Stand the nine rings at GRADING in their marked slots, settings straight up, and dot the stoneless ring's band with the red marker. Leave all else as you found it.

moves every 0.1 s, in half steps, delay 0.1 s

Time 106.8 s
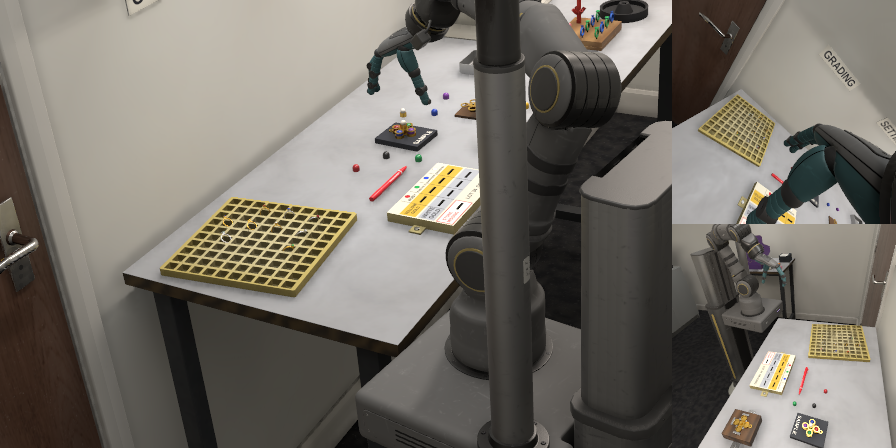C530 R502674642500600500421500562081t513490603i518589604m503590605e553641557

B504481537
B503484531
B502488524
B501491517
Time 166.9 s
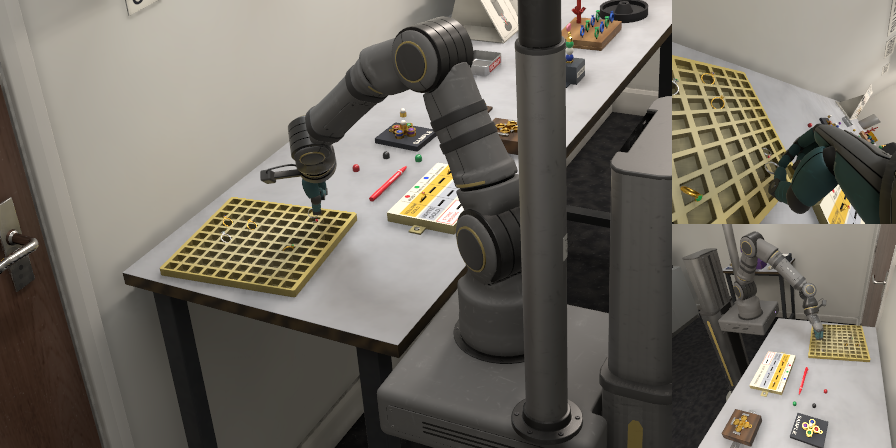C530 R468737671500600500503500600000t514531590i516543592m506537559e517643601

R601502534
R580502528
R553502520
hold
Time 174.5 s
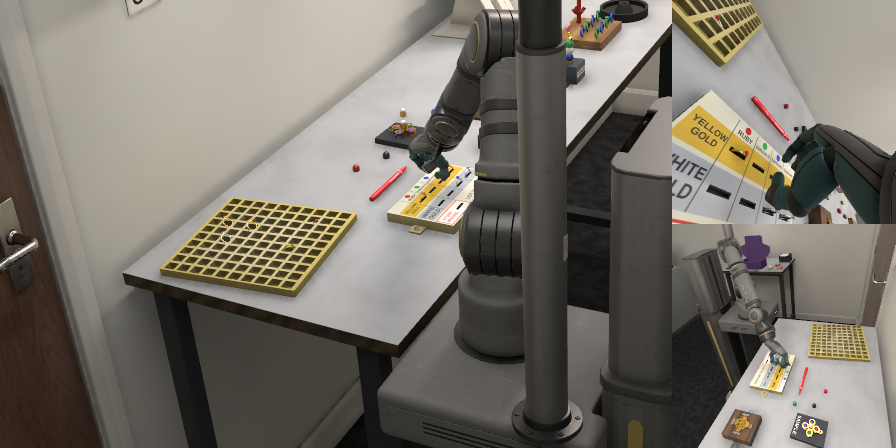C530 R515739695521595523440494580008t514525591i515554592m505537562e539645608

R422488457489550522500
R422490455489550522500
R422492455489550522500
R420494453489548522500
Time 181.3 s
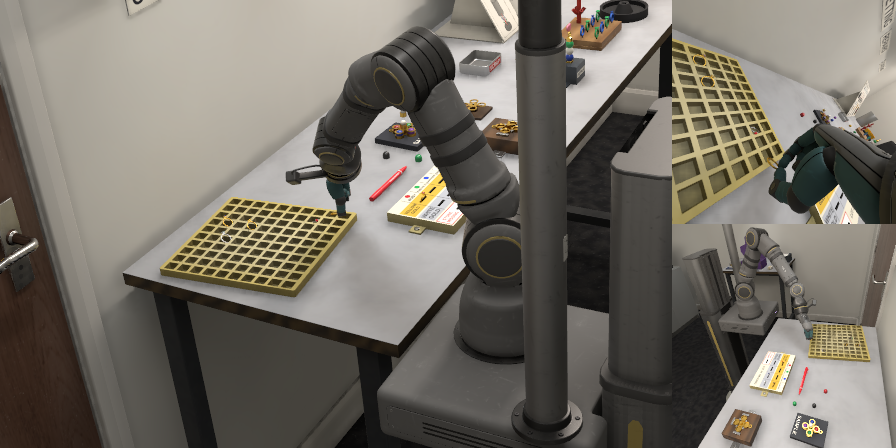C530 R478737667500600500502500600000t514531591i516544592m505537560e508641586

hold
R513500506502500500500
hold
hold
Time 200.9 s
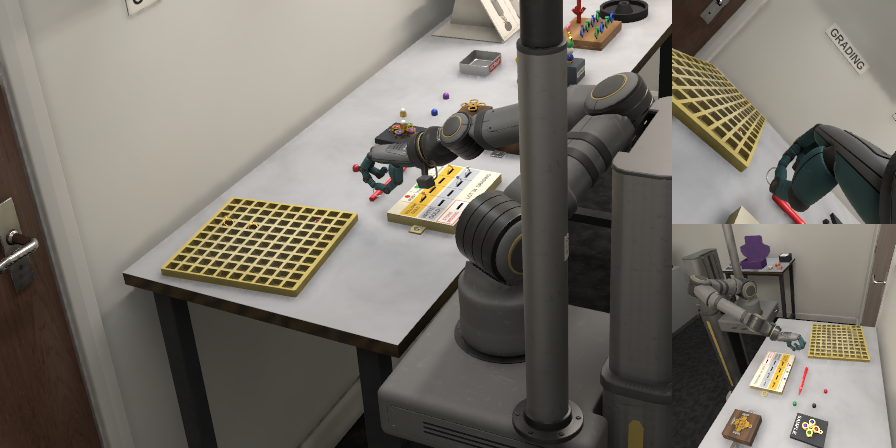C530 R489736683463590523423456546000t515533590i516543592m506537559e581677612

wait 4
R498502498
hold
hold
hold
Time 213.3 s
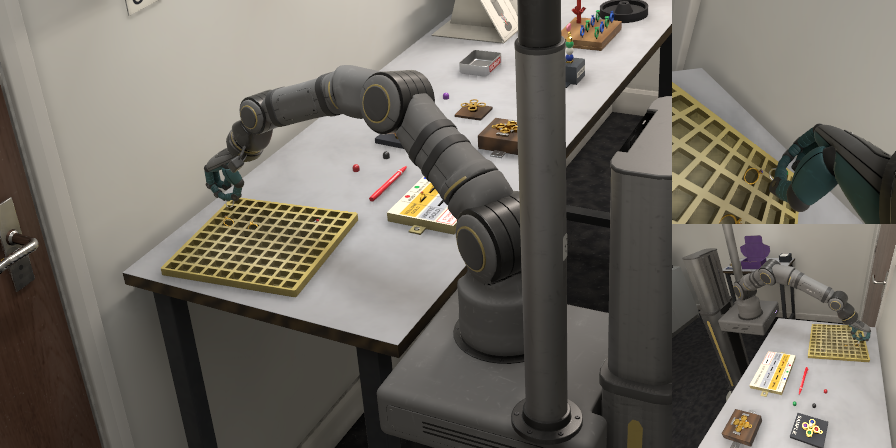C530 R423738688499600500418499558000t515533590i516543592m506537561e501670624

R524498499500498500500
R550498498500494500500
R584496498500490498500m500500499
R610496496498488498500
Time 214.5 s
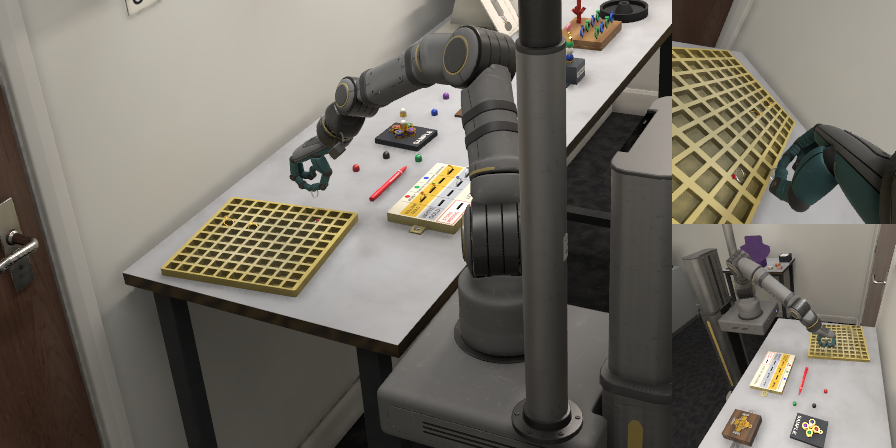C530 R464737687500600500410500544000t515533590i516542592m506537559e534656623

R608496495498486500500
R586498495e563504484
R556498497
hold
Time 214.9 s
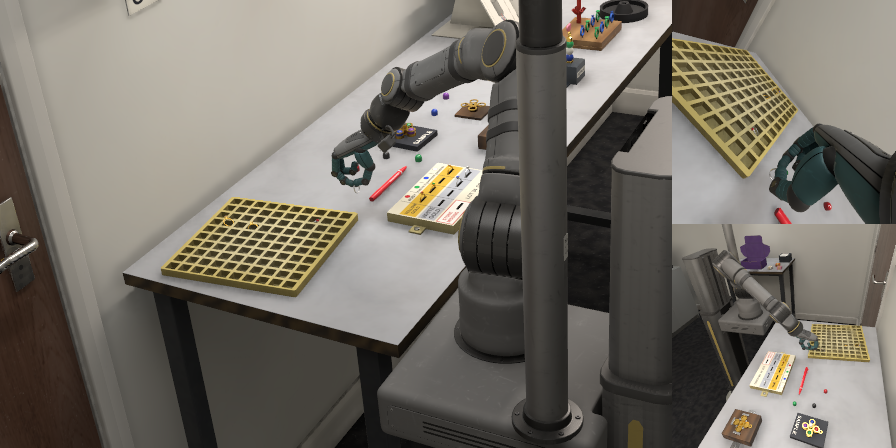C530 R481736686500600500407500537000t515533590i516542592m506537559e546656620

R512500501500498498500
hold
hold
hold
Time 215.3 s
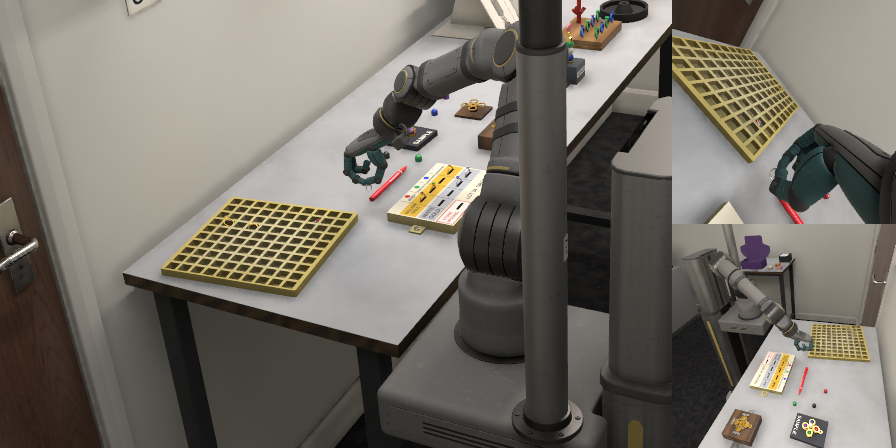C530 R485736686500600500407500536000t515533590i516542592m506537559e549656620

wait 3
R498500500i501498499
hold
hold
R498498500
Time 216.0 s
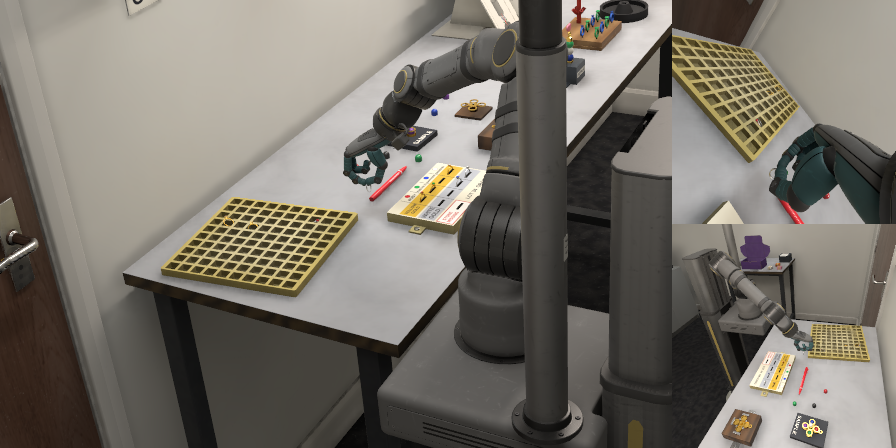C530 R485736686501600500407501536000t515533590i517542592m506537559e549656620

hold
hold
R498500500
R502500500
R524500501508504501500
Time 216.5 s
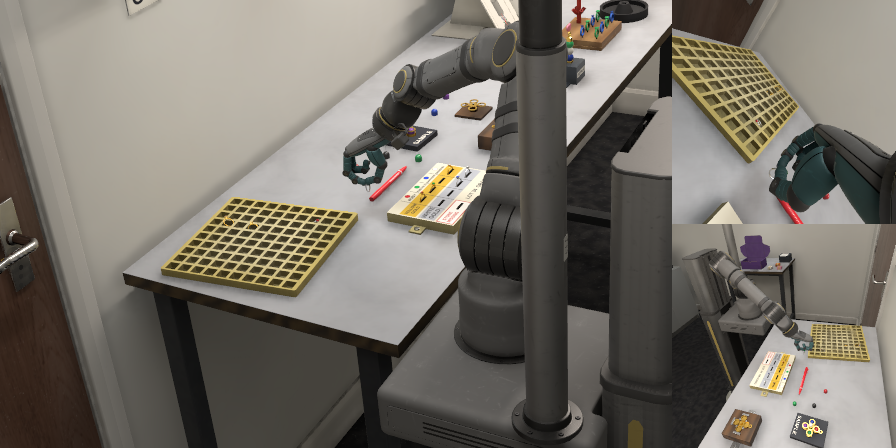C530 R485736686501600500407501536000t515533590i517542592m506537559e549656620

R551502502516508500500
R587502505526514499500
R616502506534518498500
R634502506540522497500
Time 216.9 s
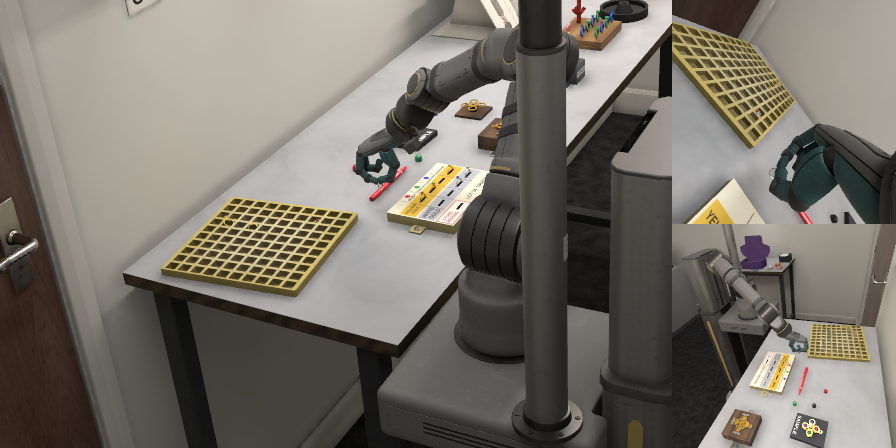C530 R493736687501600508408497540000t515533590i517542592m506537559e552655617

R640504505542522499500
R627512504540522497500
R607520505534518498500
R577528505526514499500
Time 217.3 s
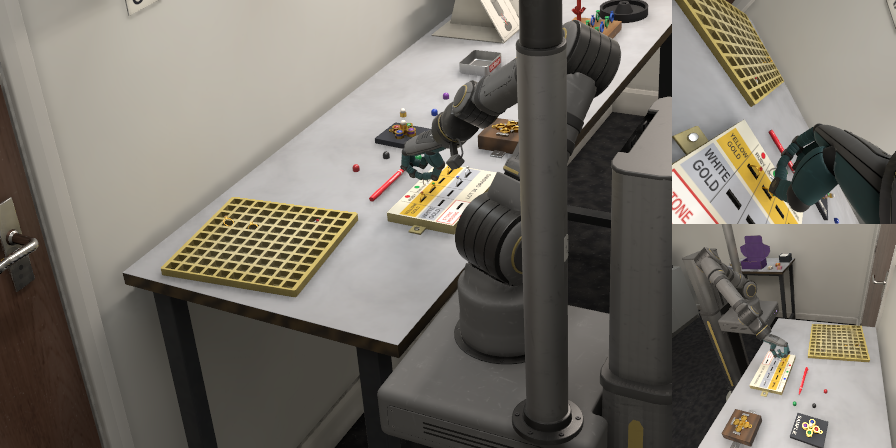C530 R513737689503596528413488549000t515533590i517542592m506537559e564653606

R551530504518510500500
R526522501
R512514501
hold
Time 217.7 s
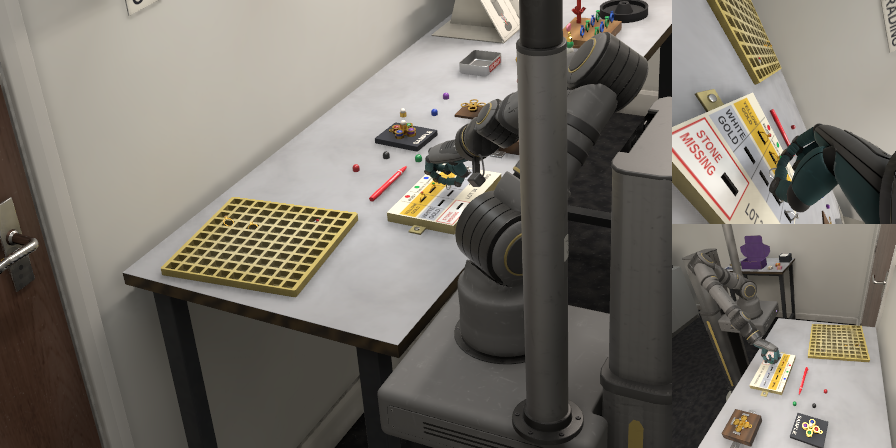C530 R521741689505593537416483552000t515533590i517542592m506537559e572657603

hold
hold
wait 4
R498502502500500498500
R498506502
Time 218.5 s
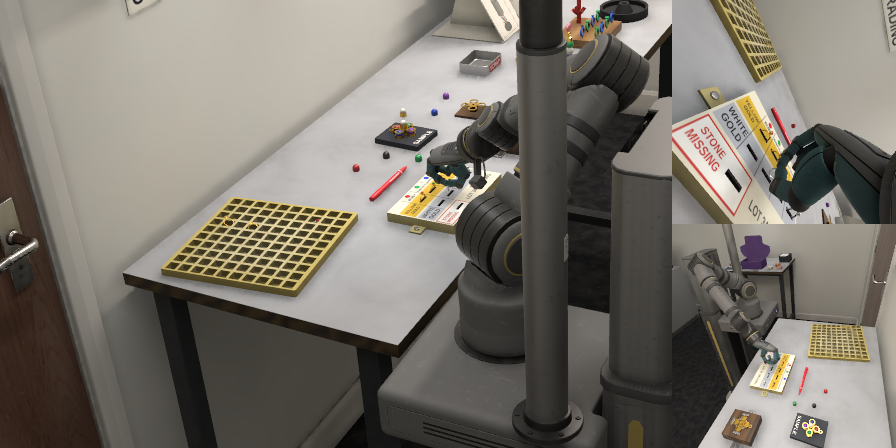C530 R522742689505593538416483552000t515533590i517542592m506537559e573658603

R498508502
R498510502
R498510500
R498512500
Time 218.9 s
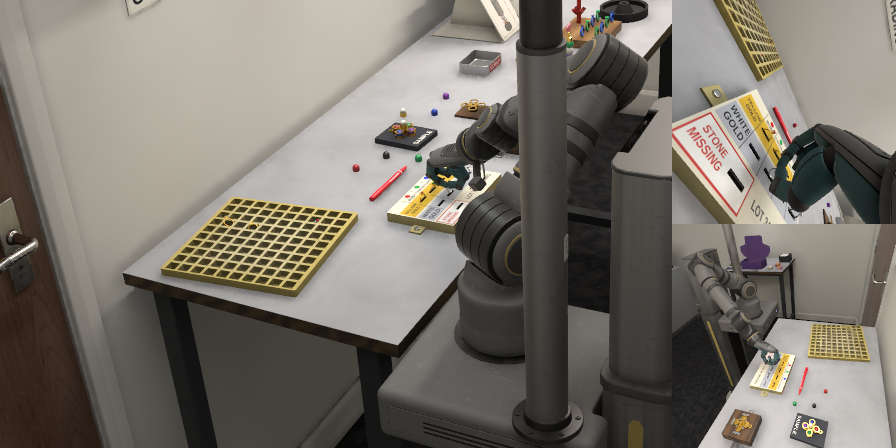C530 R522743690506592538416484552000t515533590i517542592m506537559e572658604

R498512500
R498512500
hold
hold
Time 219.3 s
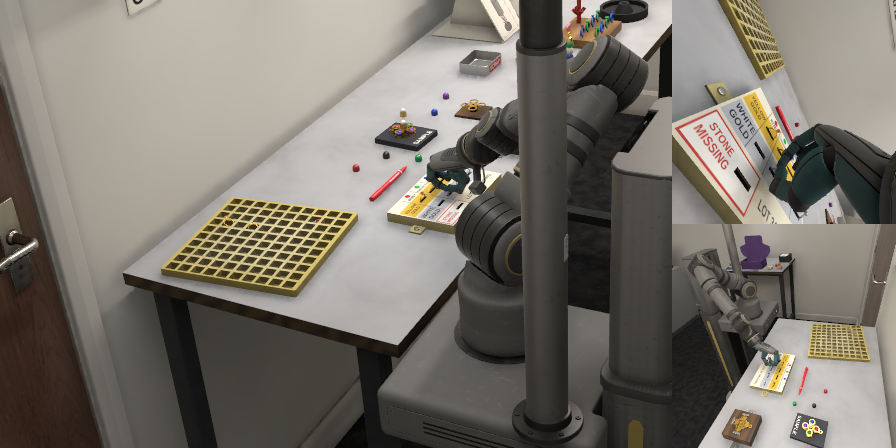C530 R522745690506592538416484552000t515533590i517542592m506537559e573659604

R498502500
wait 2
Ri500499500
Rt500501500i500499500
Rt500499500i500501500
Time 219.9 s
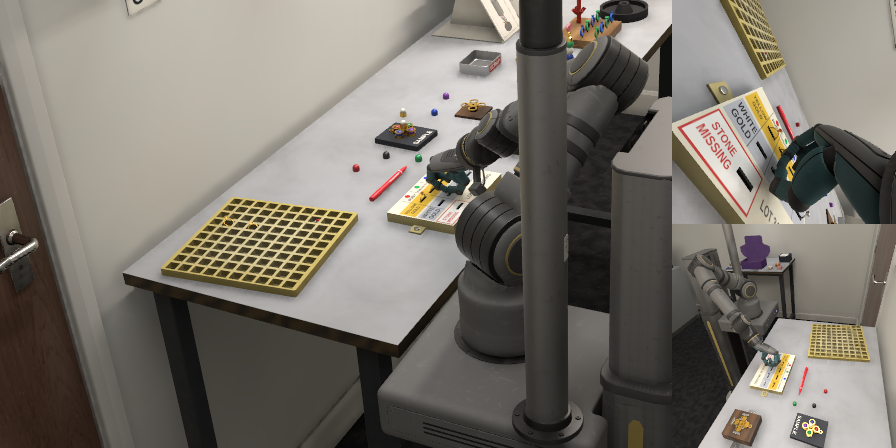C530 R521745690506592538416484552000t515533590i517542592m506537559e573659605

Rt500498500i500502500
Rt500496500i500505500
Rt500492500i499510500m500500502
Rt500494500i498509500
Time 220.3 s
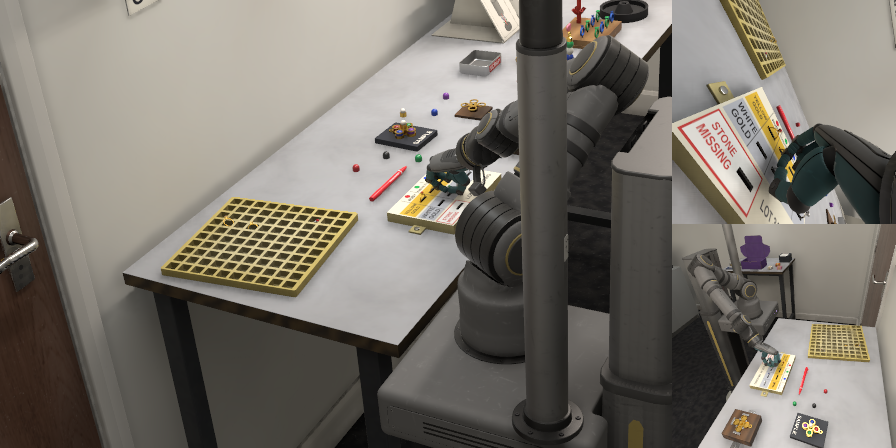C530 R521745690506592538416484552000t514530590i517546592m506537559e573659605

Rt500497500m500500503
hold
hold
hold
hold
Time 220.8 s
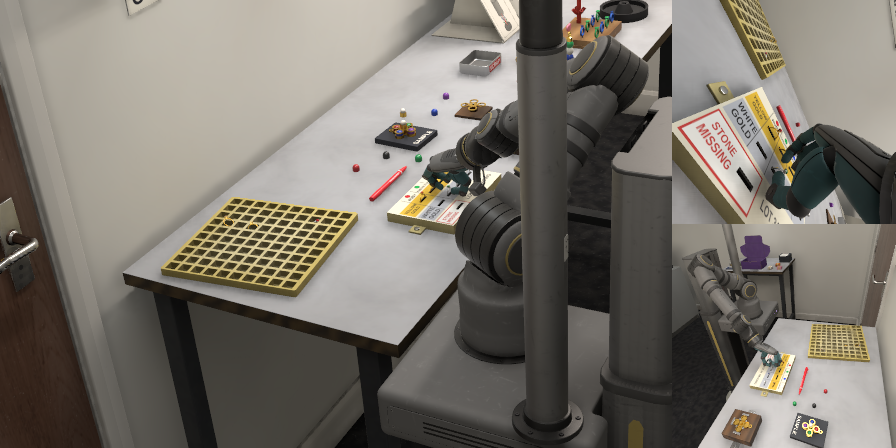C530 R521745690506592538416484552007t514526590i515553592m506536562e573659605

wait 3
R494484497t500499500i500501499
R483468492496498499500
R453458492490496499500i500501500
R417458494484496500500
R381470499482496502500
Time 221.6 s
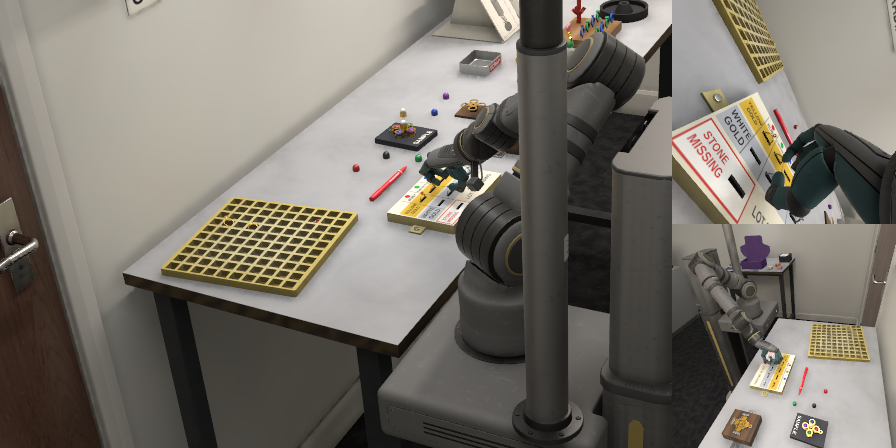C530 R520742689506593536416485552008t514525590i515554591m506536562e571657604

R359484501482498502500
R345494503482500504500
R341502503482502504500
R337504502484504504500
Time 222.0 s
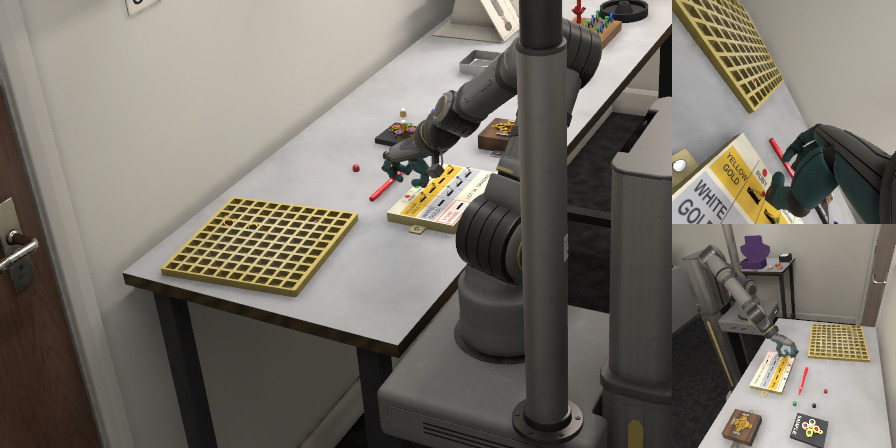C530 R498739688504596526415490552008t514525590i515554592m506536562e551650611

R337506502484504502500
R335506502484504502500
R335506502484502502500
R335506500486502504500
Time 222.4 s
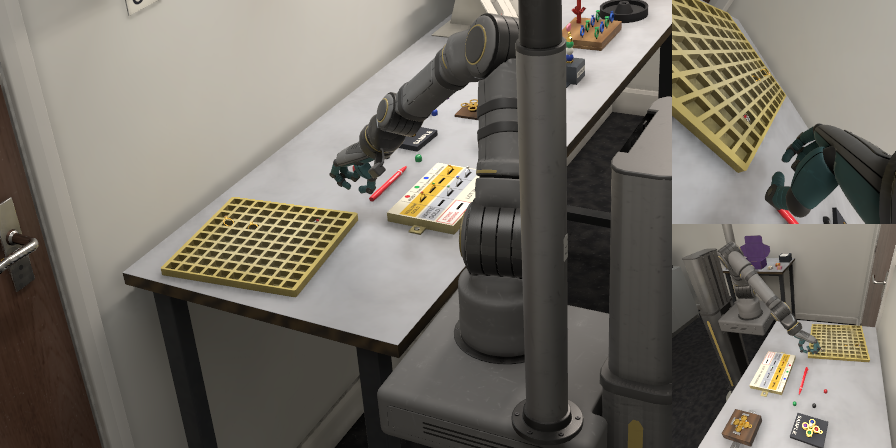C530 R478740688503598518416493554008t514525590i515554592m506537562e536650616

R335506500486502504500
R337508500486502504500
R337508500484502502500
R343508499486502502500
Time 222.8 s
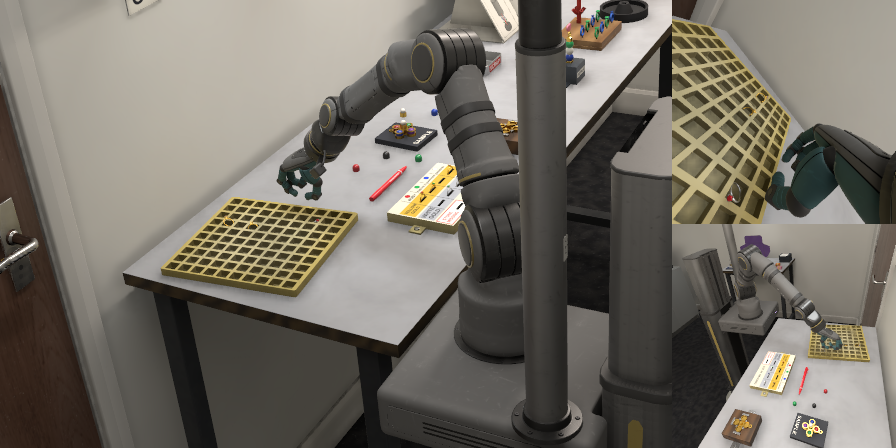C530 R451741688502600509417496556008t514525590i515554592m506537562e514657620

R351508500486502502500
R373508500488502503500
R397506501492502503500
R434502500
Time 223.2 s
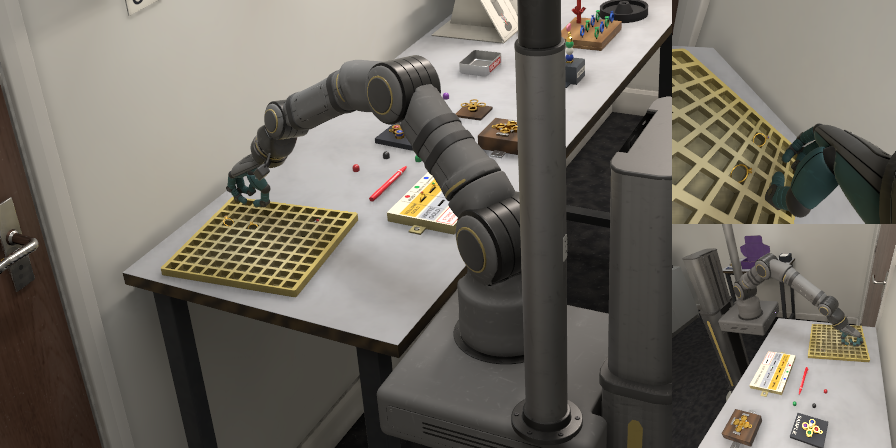C530 R431742688502600502418500557008t514525590i515554592m506537562e502665621

hold
hold
hold
hold
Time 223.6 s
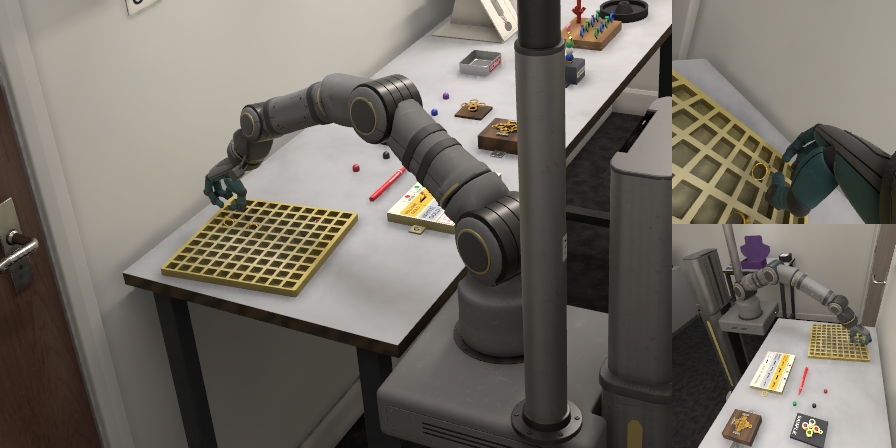C530 R423743688501600500418500558008t514525590i515554592m506537562e497671621

R500500500498500500500
hold
hold
R500500500500500500500
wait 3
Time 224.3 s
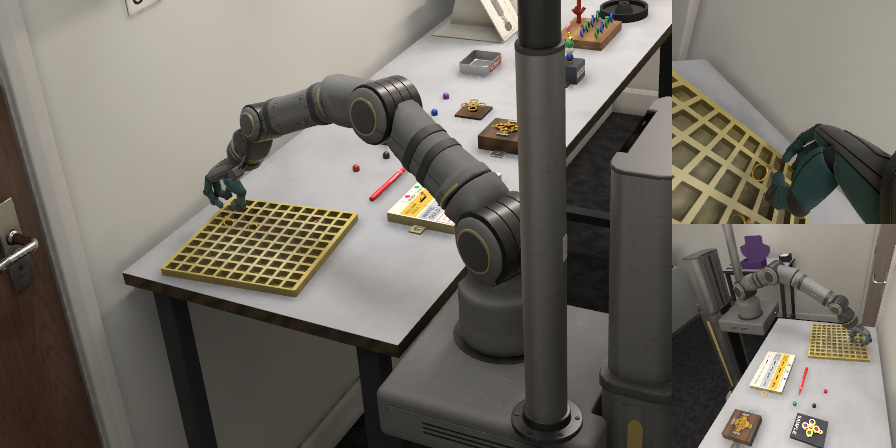C530 R423743688501600500418501558008t514525590i515554592m506537562e497671621

hold
hold
hold
R502498500
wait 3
R498506496
R495514493
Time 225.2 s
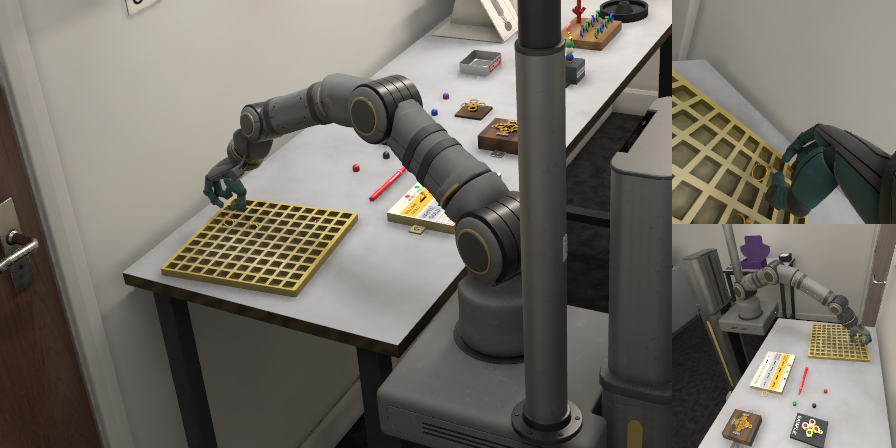C530 R423743688501600500418501558008t514525590i515554592m506537562e497671621

R495522489
R495524491500500502500
R497522492
R498518496
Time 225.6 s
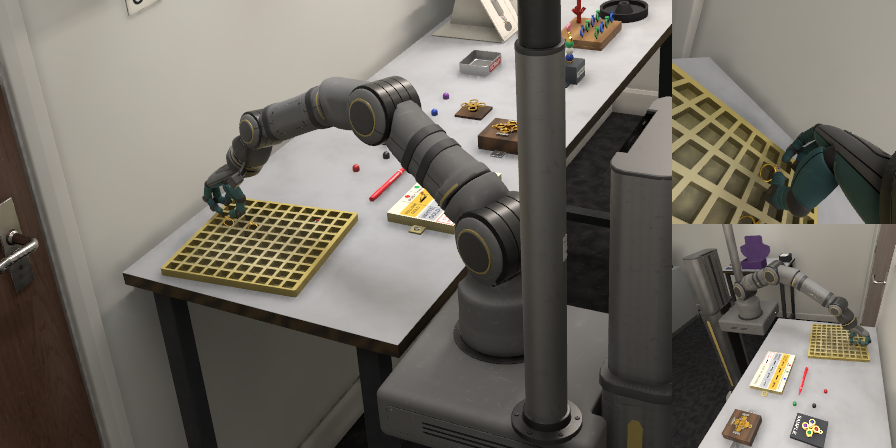C530 R422746687500600500418500558008t514525590i515554592m506537562e496672621

hold
hold
hold
hold
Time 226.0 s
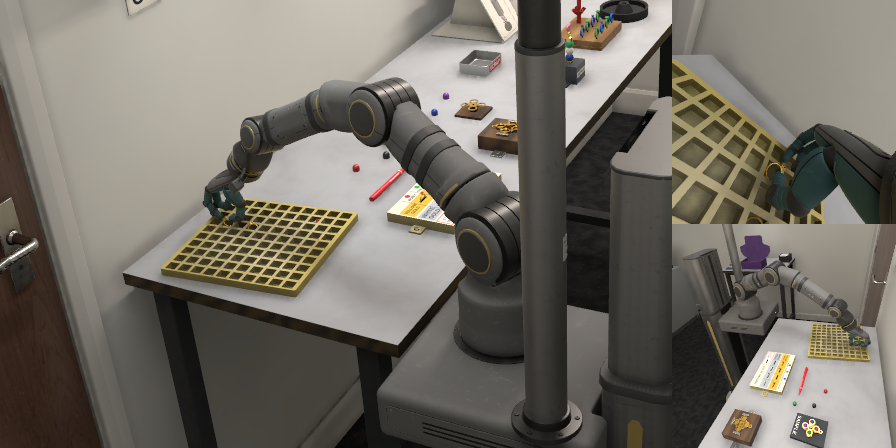C530 R422747686500600500418500558008t514525590i515554592m506537562e496672621

Rt500503500i500497500
Rt500505500i500495500
Ri500495500
Ri500495500
Ri500495500
Rt500502500i501495500
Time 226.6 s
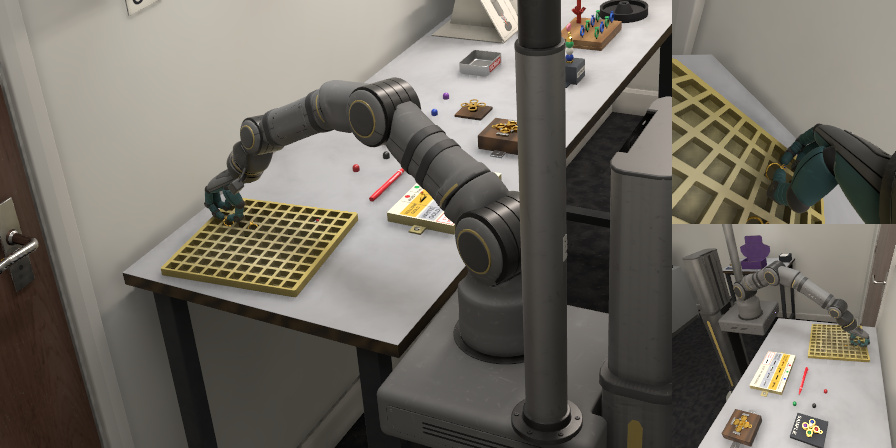C530 R422748686500600500418500558001t514529590i515549592m506537562e496672621

Rt500503500i501495499
Rt500503500i500499500
Rt500504500
Rt500500499i500499499
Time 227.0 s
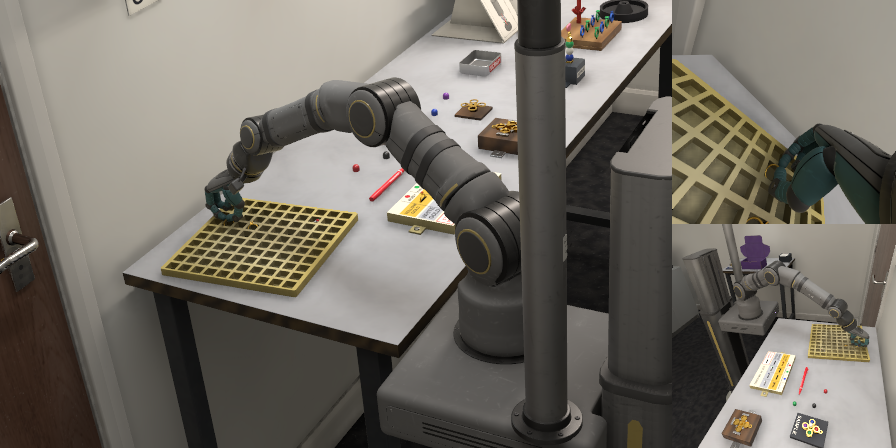C530 R422747686500600500418500558000t515532591i516545592m506537562e496672621

Ri500498499m499500499
Rt500500499i500497499m499500498
hold
Rm500500498
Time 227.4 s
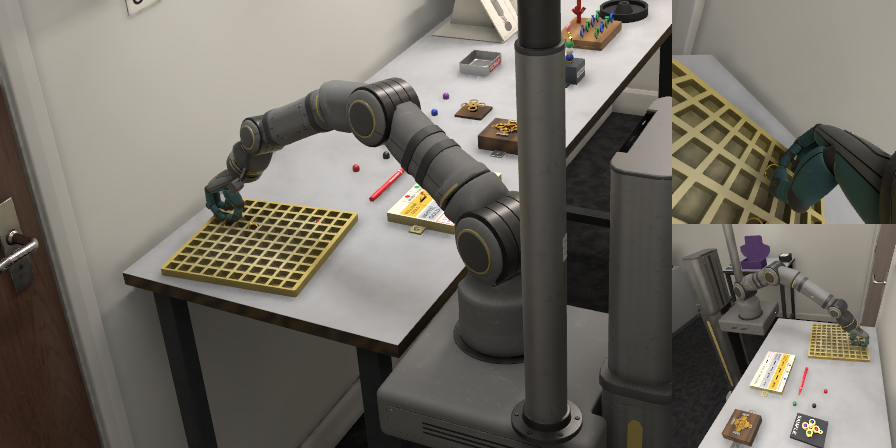C530 R422747686500600500418500558000t515532590i516544591m505537561e496672621

hold
R502498500
R502492500
R500482500
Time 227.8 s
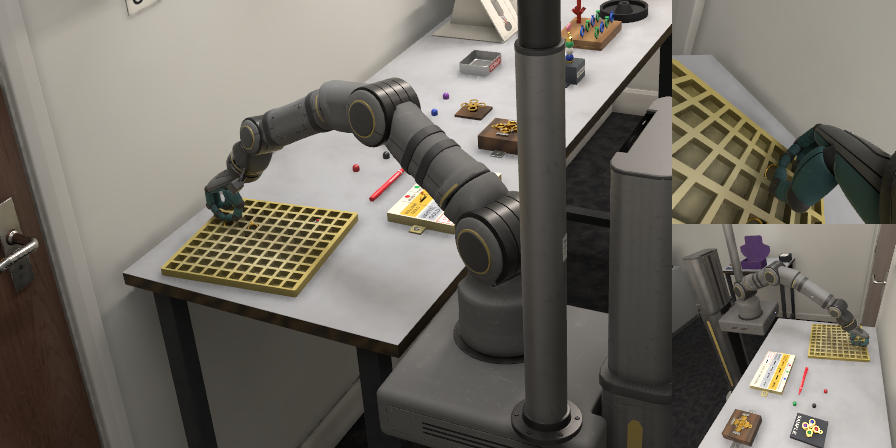C530 R422747686500600500418500558000t515532590i516544592m505537559e496672621

R500470500
R504456501
R522444501502500504500
R551436502505498507500
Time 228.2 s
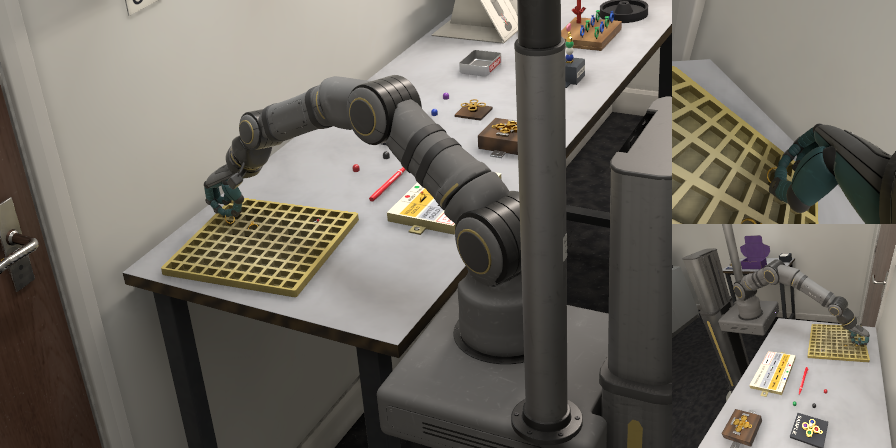C530 R422744686500600500418500558000t515532590i516543591m505536559e497671621

R587448501510498515500
R619468501512496519500
R639488501515496522500
R649498500515496522500
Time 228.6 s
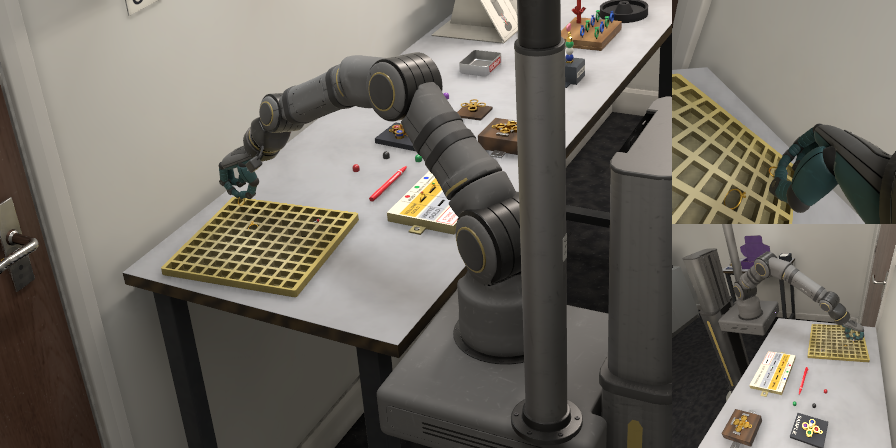C530 R431736687494600504418493557000t515532590i516543591m505536559e507661620

R651500500517496522500
R651500500517496524500
R651500500517494524500
R651496502517494526500
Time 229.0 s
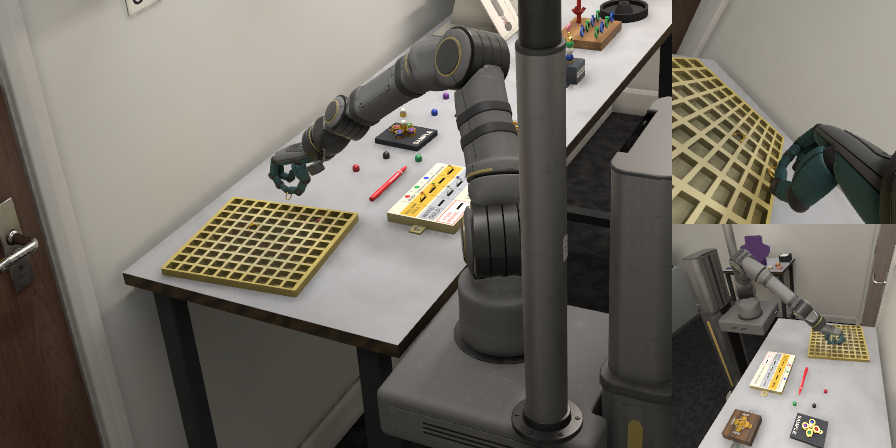C530 R453737687482598511418479554000t515532590i516543591m505536559e533657623

R646494504517496524500
R638492505517496524500
R617494504515498520500
R595496502510498517500
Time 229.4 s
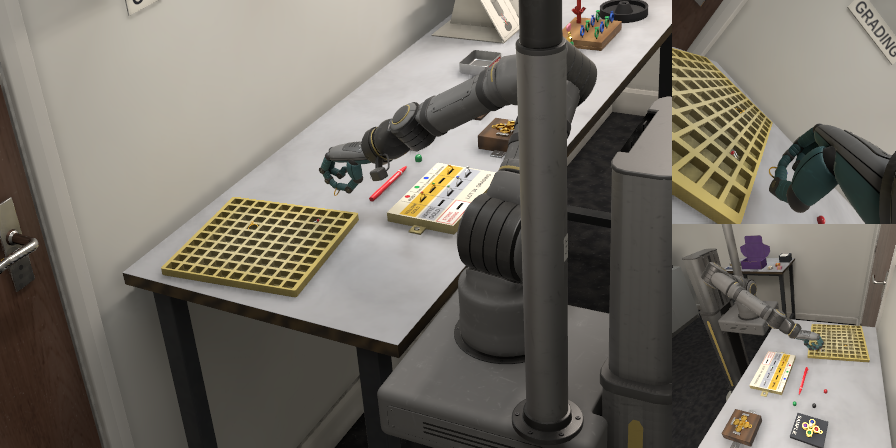C530 R477737688468593519421463549000t515532590i516543591m505536559e568670620

R563498502
R534500502503500506500
hold
hold
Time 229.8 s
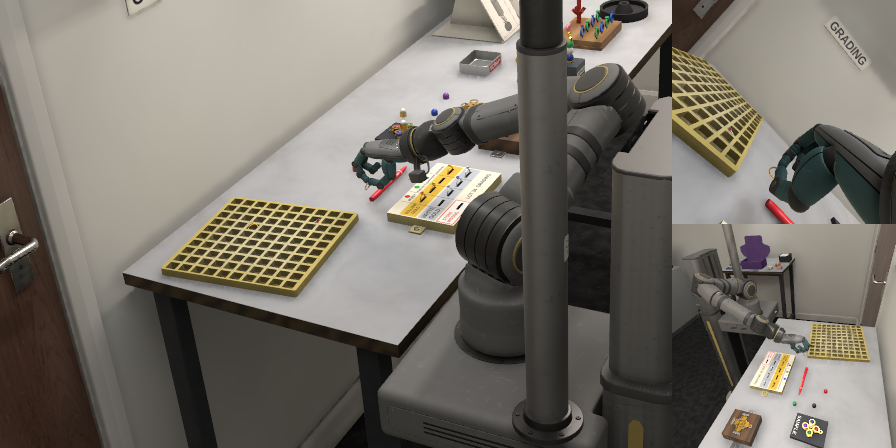C530 R486736688463590523423457547000t515532590i516543591m505536559e576675616

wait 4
R496500500
R496502500
hold
hold
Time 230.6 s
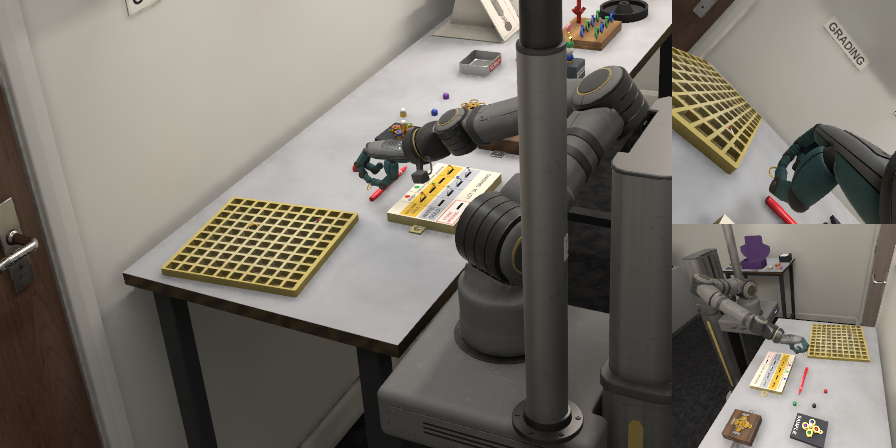C530 R487736688463590523423456547000t515532590i516543591m505536559e576675616

hold
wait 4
R522500511503500488500
R547500522505502475500
R575500535508502463500
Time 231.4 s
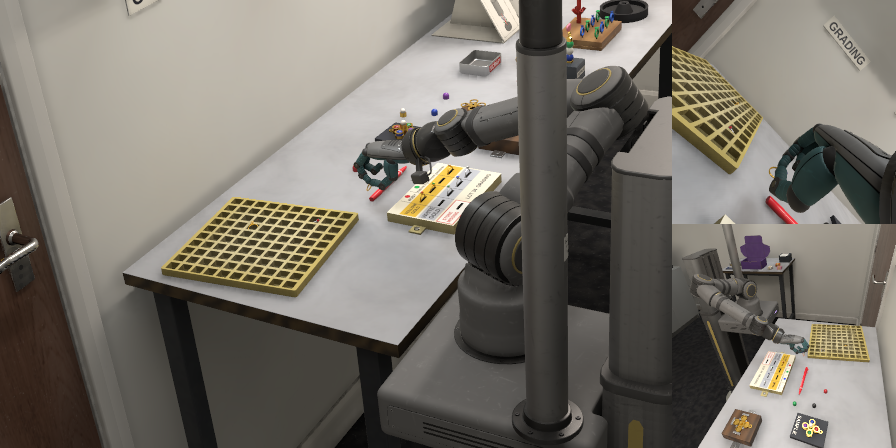C530 R487737688463590523423457547000t515532590i516543591m505536559e576675616

R594500543511504454500
R602498546512504448500
R607500547512506446500
R602506546512506446500
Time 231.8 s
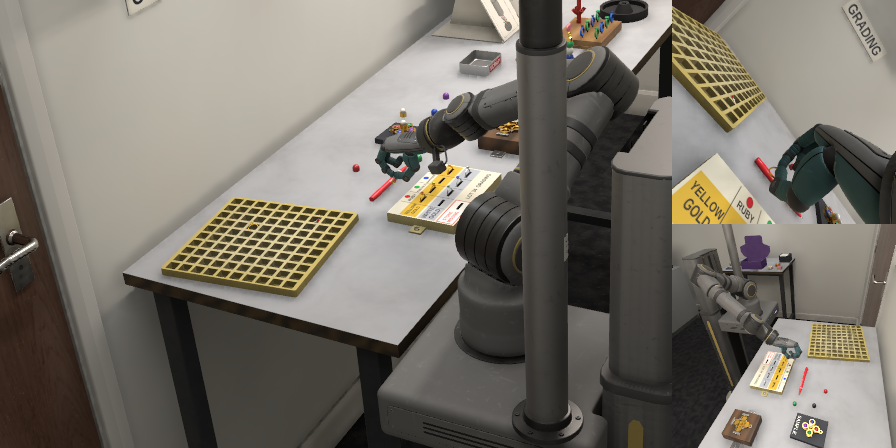C530 R500737694483595528416471546000t515532590i516543591m505536559e571665614

R594514543510506450500
R571522534507504461500
R547528522505502471500
R526522513504502483500
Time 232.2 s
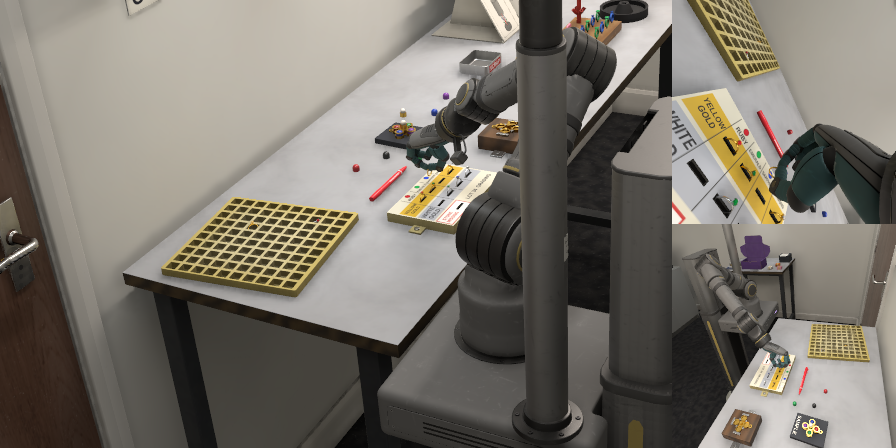C530 R515739701508594533413491548000t515532590i516543591m505536559e563658613

hold
hold
R500502500
hold
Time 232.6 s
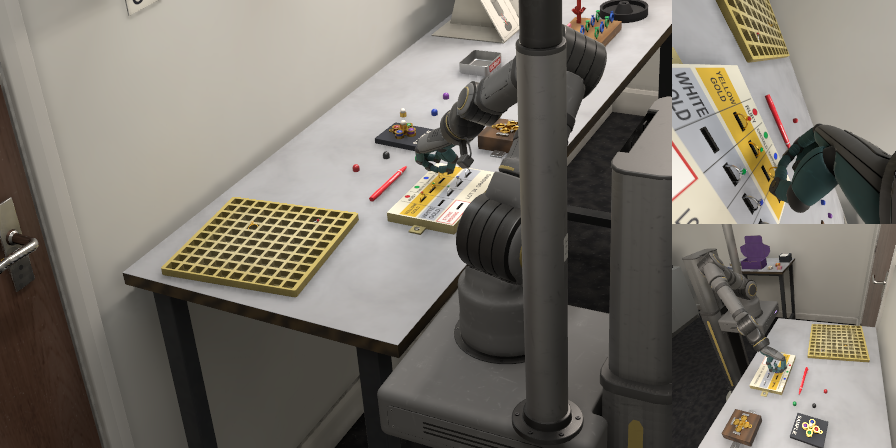C530 R519742702515593534412496548000t515532590i516543591m505536559e561657614

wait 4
R498502500504502501500
R498506500506504501500
R498508500506504501500
R498510500
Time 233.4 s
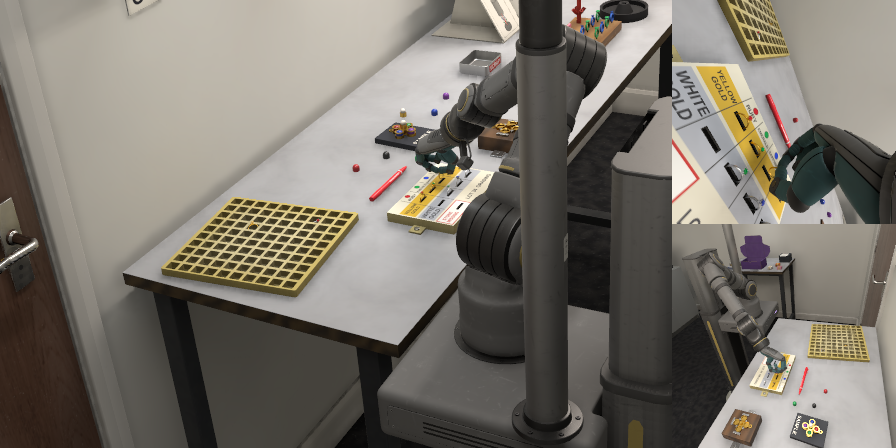C530 R519742702515592536413495549000t515532590i516543591m505536559e561657614

R498510500
R498512500
R498512500
R500512500
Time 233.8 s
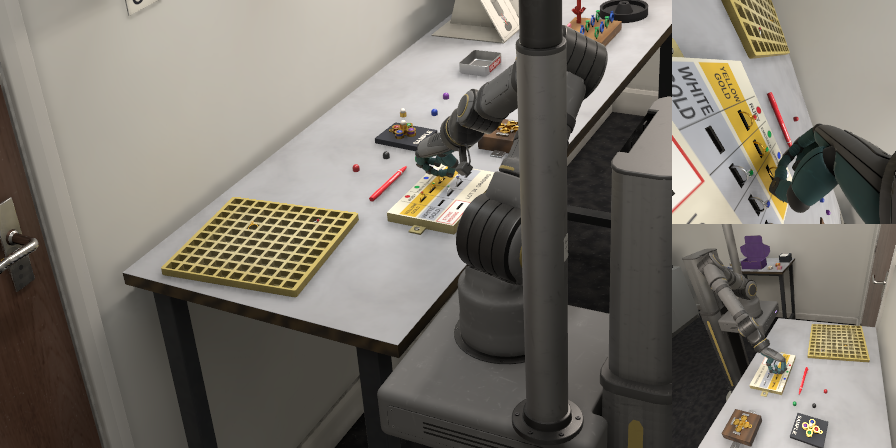C530 R519744703515592537413494550000t515532590i516543591m505536559e561658614

hold
R500506500
R498502500
hold
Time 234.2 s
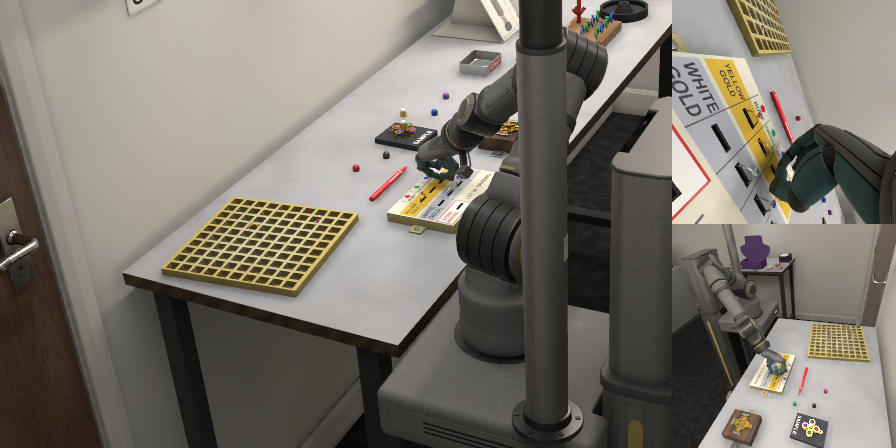C530 R519745703515592537413494550000t515532590i516543591m505536559e562659615

hold
hold
hold
Rt500499500i500502500
Rt500496500i499507500m500500502
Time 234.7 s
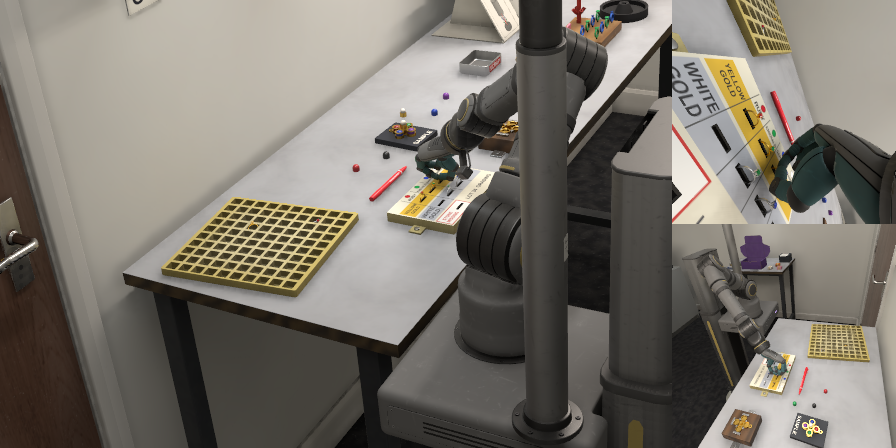C530 R519745703515592537413494550000t515532590i516543591m505536559e562659615

Rt500494501i499510501
Rt500494501
Rm500500502
Rt500498500i500502500
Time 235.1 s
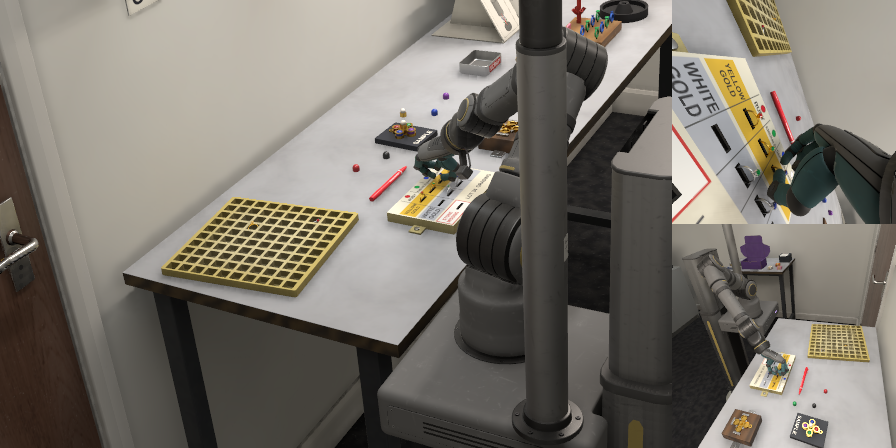C530 R519745703515592537413494550005t515527591i515552592m505536561e562659615

Rm500500501
hold
hold
hold
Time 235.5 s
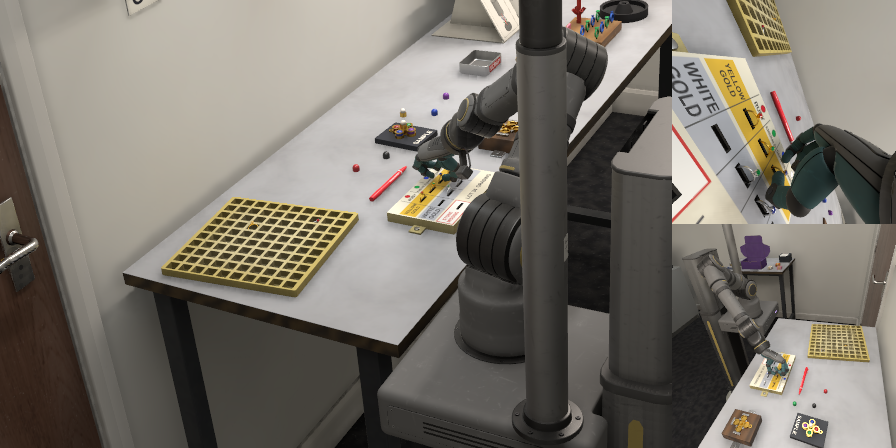C530 R519745703515592537413494550007t514526590i515553592m505536562e562659615

hold
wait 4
R493484495500500502500t500501500i500499500
R486470488501500506500
R469460480499508512500
